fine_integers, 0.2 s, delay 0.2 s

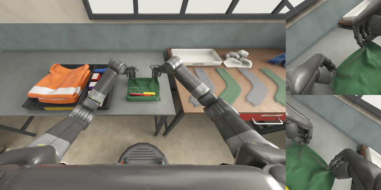R 602 -83 62, 0 18 -98, 98 21 4, 0, tips 14 48 121, 22 54 126, 3 54 125, -13 48 122, -28 50 110. L 601 72 51, 0 -14 -99, -98 20 -3, 0, tips 14 -48 120, 21 -57 126, 4 -55 124, -13 -50 122, -28 -53 109. Base. Head 0 52. Camera 92 0 562, 57 0 -82, 0 -100 0
60167,-8301,6250,-18873,-23547,-2107,0,1395,4803,12059,2229,5382,12577,265,5428,12475,-1259,4786,12167,-2797,4953,10964,60060,7225,5135,19250,-23666,1620,0,1411,-4847,12045,2085,-5733,12566,378,-5532,12415,-1264,-5021,12158,-2781,-5302,10887,0,0,0,17,9079

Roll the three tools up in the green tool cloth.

60178,-8303,6238,-18875,-23543,-2111,0,2123,8017,9876,1846,2760,11191,470,4165,11833,-1259,4779,12167,-2787,4949,10964,59850,7322,5702,19223,-23635,1686,0,2117,-8033,9917,1965,-3141,11314,478,-4435,11869,-1264,-5103,12159,-2774,-5297,10888,-5,-1,0,14,9079
